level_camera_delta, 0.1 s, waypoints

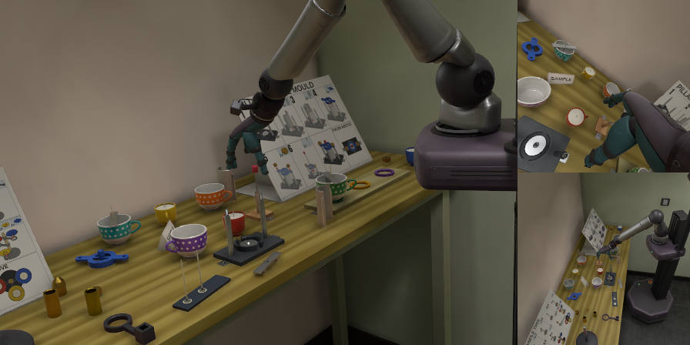R -70 417 1426, 1 100 -2, -69 2 72, 96, tips 15 -12 123, 24 106 124, 7 106 125, -10 40 66, -21 39 60. Base. Camera 590, -3 29 96, 99 10 0

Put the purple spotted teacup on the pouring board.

R434504454502533501500t500500500i500500500m500500500r500500499l500500500 B500500500
